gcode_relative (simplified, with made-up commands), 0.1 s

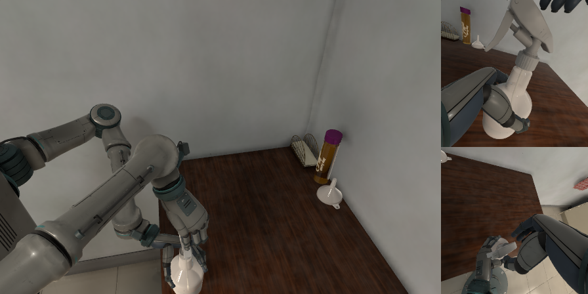R 534 30 296, -24 24 -94, 75 -57 -33, 46, tips 15 17 122, 21 78 123, 3 78 123, -12 78 120, -27 80 107. L 526 8 112, 31 -76 -57, -93 -37 -1, 77, tips 14 0 122, 22 -91 122, 4 -93 123, -13 -94 120, -28 -90 104. Camera 583 -388 868, 6 78 -63, 100 -8 -1

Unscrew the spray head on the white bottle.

T1 G91 G1 X0.8 Y-1.7 Z1.0 A-0.3 B0.2 C-11.5 S45.8
T2 G91 G1 X0.0 Y0.0 Z0.0 A0.0 B0.0 C0.0 S61.7
T2 M100 (thumb) 1.7 0.0 0.0
T2 M100 (little) -1.1 0.3 -0.3
